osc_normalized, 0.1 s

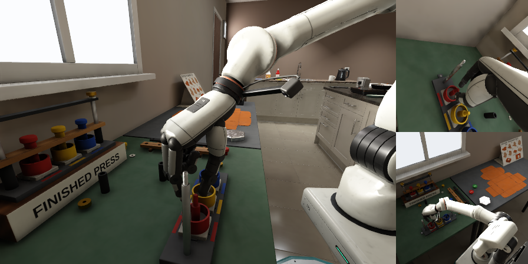R 531 130 105, 1 2 -100, 88 47 2, 7, tips 21 46 177, 22 87 179, 9 62 101, -14 58 90, -30 56 81. Base. Camera 509 453 337, 4 -94 -33, -100 -4 0

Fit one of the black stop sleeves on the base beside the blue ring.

[0.054, -0.028, 0.049, 0.022, -0.001, -0.079, 0.84, 0.000, -0.032, 0.000, -0.004, 0.024, 0.000, 0.002, 0.001, 0.014, 0.000, 0.002, 0.006, -0.004, -0.001, 0.017, 0.000, 0.000, 0.000]
